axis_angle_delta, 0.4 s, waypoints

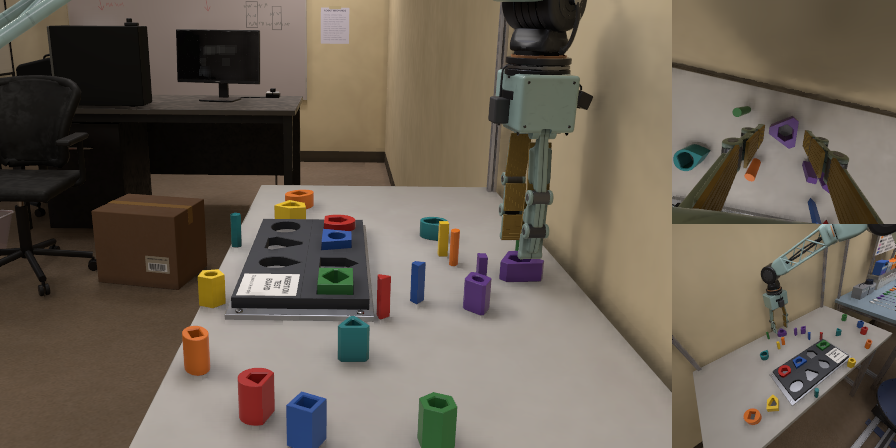R 1002 90 68, 0 1 -100, -47 -88 0, 77. Base. Camera 246 -591 378, 51 81 -29, 85 -53 1

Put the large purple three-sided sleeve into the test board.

position: 0.0 0.0 -2.5; rotation: -0.36 -0.93 0.08 0.3
base: 0.0 0.0 0.0
